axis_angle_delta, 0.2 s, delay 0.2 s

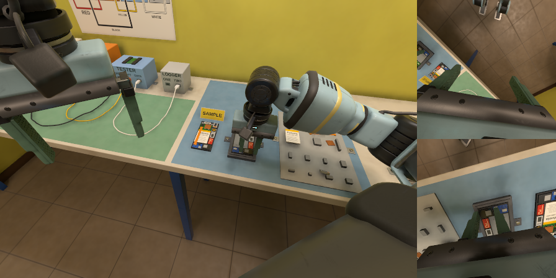R 487 -304 30, 0 0 -100, 62 78 0, 32. L 431 33 263, 0 0 -100, 0 100 0, 110. Base. Camera 191 -34 454, 64 -30 -71, -42 -91 0

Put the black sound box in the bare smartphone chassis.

right position: 0.0 -0.7 1.4; rotation: -0.01 0.02 1.00 3.5; gripper: 7.0
left position: 0.0 0.0 0.0
base: 0.0 0.0 0.0
